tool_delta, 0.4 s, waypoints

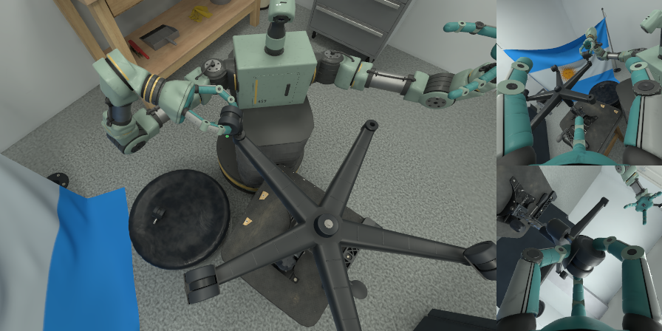R -42 431 317, 91 36 -22, 36 -93 -7, 40, tips 0 -18 144, 30 14 145, -29 14 145. L 459 313 399, -98 7 -21, -21 -7 97, 142, tips 0 82 147, 71 -41 147, -71 -41 147. Camera 1468, 1 90 43, 100 -2 0

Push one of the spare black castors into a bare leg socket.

R499490505500500500485t500507497i471492487m528493489 L500500500500500500500
